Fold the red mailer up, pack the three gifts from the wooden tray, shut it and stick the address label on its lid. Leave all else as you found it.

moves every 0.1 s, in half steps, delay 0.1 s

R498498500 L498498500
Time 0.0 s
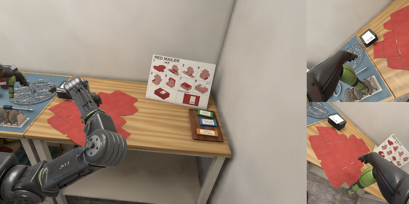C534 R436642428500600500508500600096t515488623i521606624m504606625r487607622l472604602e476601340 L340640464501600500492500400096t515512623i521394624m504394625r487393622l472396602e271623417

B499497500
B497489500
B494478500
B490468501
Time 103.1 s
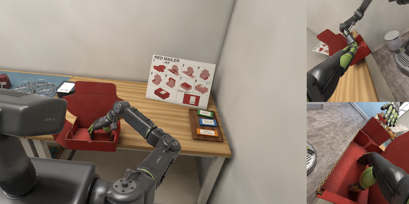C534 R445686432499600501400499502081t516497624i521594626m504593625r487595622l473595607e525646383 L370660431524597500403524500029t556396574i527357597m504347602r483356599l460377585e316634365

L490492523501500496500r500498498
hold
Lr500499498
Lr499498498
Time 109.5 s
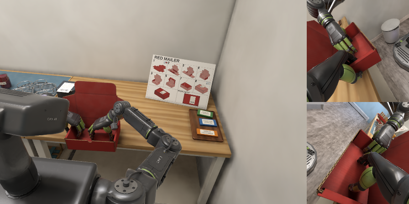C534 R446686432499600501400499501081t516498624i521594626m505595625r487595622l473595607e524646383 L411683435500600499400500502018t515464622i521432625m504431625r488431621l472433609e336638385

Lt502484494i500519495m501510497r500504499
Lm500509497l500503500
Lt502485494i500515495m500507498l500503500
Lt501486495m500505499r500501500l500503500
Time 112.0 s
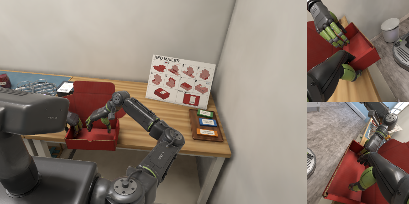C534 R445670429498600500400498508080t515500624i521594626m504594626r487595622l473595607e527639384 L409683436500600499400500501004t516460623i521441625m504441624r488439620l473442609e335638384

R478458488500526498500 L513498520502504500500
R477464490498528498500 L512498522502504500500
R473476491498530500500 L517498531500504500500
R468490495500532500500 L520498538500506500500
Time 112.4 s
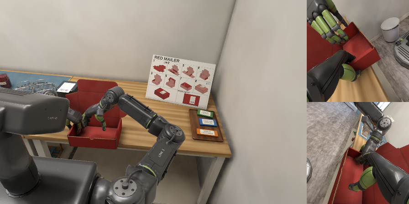C534 R440662428500600500404500528080t515500624i521594626m504594626r487595622l473595607e527634385 L412683441500600500400500505004t516460623i521441625m504441624r488439620l472441609e339638387

R466498494500534500500 L520498540500508500500t501481492r500501500l501502500
R465498494500536500500 L520498536502506500500
R465498494500536500500 L516498527502504500500
R465498494500534502500 L509498518502504500500
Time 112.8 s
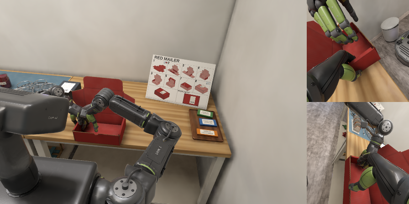C534 R432662427500600500415500552080t515500624i521594626m504594626r487595622l473595607e523632387 L416683449500600500400500509004t516460623i521441625m504441624r488440620l473442609e349638393

R466498494500534500500
R468498495500532500500e469484513 L502498500
R476498496500526500500e476486510
R484498497500516500500e481496507
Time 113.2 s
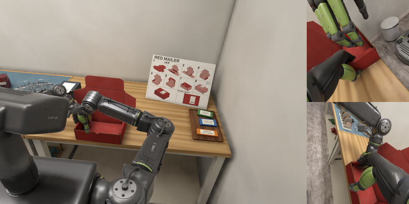C534 R425662426500600500430500571080t515500624i521594626m504594626r487595622l473595607e517630390 L417683451500600500401500511004t516460623i521441625m504441624r488440620l473442609e353637395

R492500497500508500500
hold
hold
hold
hold
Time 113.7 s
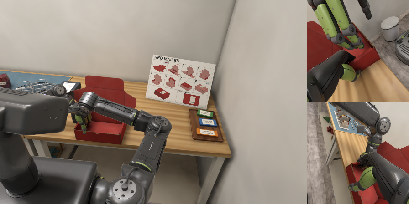C534 R424662426500600500434500575080t515500624i521594626m504594626r487595622l473595607e514629391 L417683451500600500401500511004t516460623i521441625m504441624r488440620l473442609e353638395

Lt500482492i499515494r500501500l500502499
R505498497 L501498496
L499496494
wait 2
L502498498
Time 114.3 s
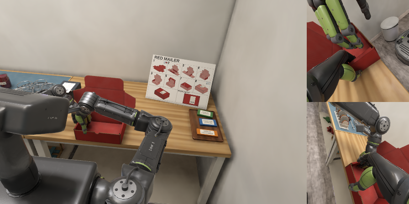C534 R424662426500600500434500575080t515500624i521594626m504594626r487595622l473595607e514629391 L416683451500600500401500511004t515460623i521442625m504441624r488441620l472443609e352638394

hold
R499504496
R497512495
R492520497 L502500498
R492526497500502500500 L502504498
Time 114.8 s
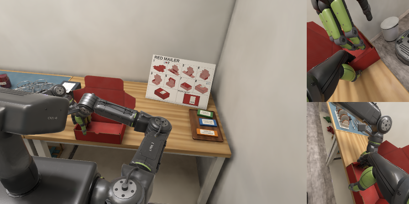C534 R423664426500600500434500575080t515500624i521594626m504594626r487595622l473595607e514630391 L417683451500600500401500511004t515460623i521442625m504441624r488441620l472443609e352638394

R494526497 L500506498
R498522498 L500508498
R500520498 L500510498
R503524496m500503500
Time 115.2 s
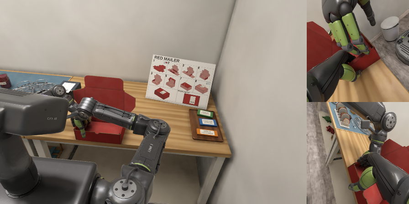C534 R422668426499600501435498576079t515500624i521594626m504592625r487595622l473595607e513633391 L417684451500600501401500511004t515461623i521442625m504442624r488441620l472443609e352638394

R500522498
R502522498m501505501
R502516498i499497500 L500506498
R504506499m501506501 L500504498
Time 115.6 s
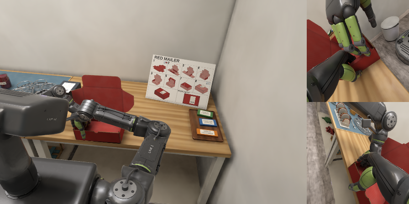C534 R422669426498600503435497576080t515500624i522597625m503592625r487595622l473595607e514634390 L417684451500600501401500511004t515461623i521442625m504442623r488441620l473444609e353638394

R504490499i498495501 L502502498
R502476498m501507500 L500498498
R498470498i499495501
R499472496i500499500m501502500 L500498498
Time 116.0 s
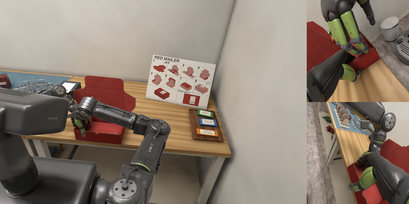C534 R422666426499600501435499576080t515500624i520593626m504597625r487595622l473595607e513633391 L417684451500600500401500511004t515461623i521442625m504442624r488441620l473443609e353638394

R501482496i501502500m500498500
Rm500496500
hold
hold
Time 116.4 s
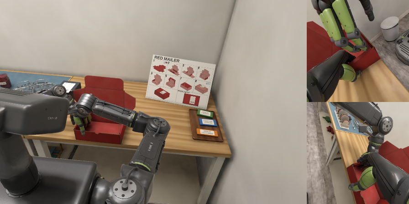C534 R422664426500600500435500576080t515500624i521594626m504595625r487595622l473595607e513631391 L417684451500600500401500511004t515461623i521442625m504442624r488441620l473443609e353638394

R502504498
R502512500
R502520500
R502524498 L501502496
R502524498 L501506496
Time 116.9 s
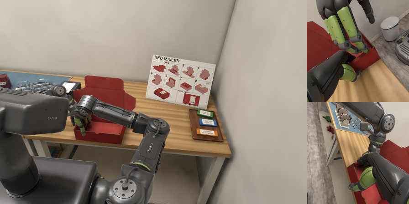C534 R422666426500600500435500576080t515500624i521594626m504594625r487595622l473595607e513632391 L417684451500600500401500511004t515461623i521442625m504442624r488441620l473443609e353638394

R500522498 L500508498
R501526496 L500510498
R501532496i499499500m500503501e502506498
R502532498e498506500
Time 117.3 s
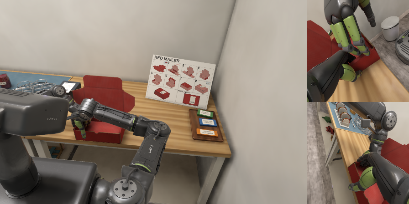C534 R422669426498600502435497576080t515500624i522596625m503592625r487595622l473595607e513635390 L417684451500600501401500511004t515461623i521442625m504442624r488441620l473443609e353638394

R504530499i498495500m502504501
R502514498i497491501m502508500
R501500496i496489501m503509500 L501506496
R500482498i496488501m503510500 L500502498
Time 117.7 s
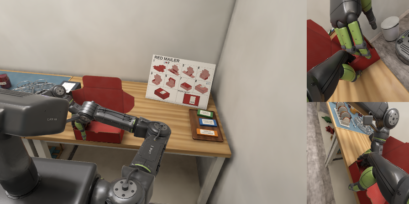C534 R422671426498600502435497576080t515500624i524601624m502589625r487595622l473595607e514635390 L417684451500600501401500511004t515461623i521442625m504442623r488441620l473444609e353638394

R498462498i495487502m504511500 L500500498
R498454498i495487502m504512500 L501498496
R501466496i498493501m504509500
R501484496i501503500m500499500 L501498496t501482493m500506497r500501500l501501500
